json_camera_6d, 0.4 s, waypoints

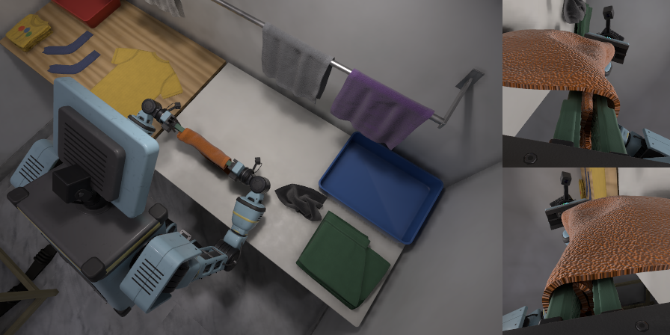R -127 -37 1210, -78 -51 35, 19 33 92, 12. L -280 -146 1259, 79 59 -12, 0 -20 -98, 11. Base. Camera 1267, -5 -35 -94
{"right": {"position": [-0.127, -0.037, 1.210], "rotation": [0.591, -0.790, 0.162, 0.195, 0.335, 0.922], "gripper": 0.012}, "left": {"position": [-0.280, -0.146, 1.259], "rotation": [0.607, -0.778, 0.161, 0.000, -0.203, -0.979], "gripper": 0.011}, "base": [0.000, 0.000, 0.000]}

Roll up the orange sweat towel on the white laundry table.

{"right": {"position": [-0.110, -0.047, 1.246], "rotation": [0.595, -0.772, 0.224, 0.245, 0.439, 0.864], "gripper": 0.009}, "left": {"position": [-0.262, -0.155, 1.296], "rotation": [0.605, -0.766, 0.217, 0.119, -0.182, -0.976], "gripper": 0.008}, "base": [0.000, 0.000, 0.000]}
